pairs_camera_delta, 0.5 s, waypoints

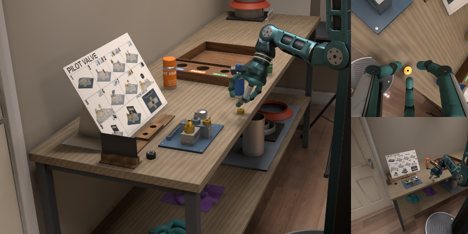R 224 -63 1912, -37 72 59, 15 -58 80, 39, tips 0 -28 152, 24 14 152, -24 14 152. Base. Camera 1636, -3 -91 -40

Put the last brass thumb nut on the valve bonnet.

position x=+3 y=+7 z=+12 rotation rx=-14.6 ry=+26.8 rz=+6.3 grip=-1 thumb thumb_x=+0 thumb_y=+1 thumb_z=-1 index index_x=+0 index_y=+0 index_z=+0 middle middle_x=+0 middle_y=+0 middle_z=-1 | base forward=+0 left=+0 turn_left=+0.0
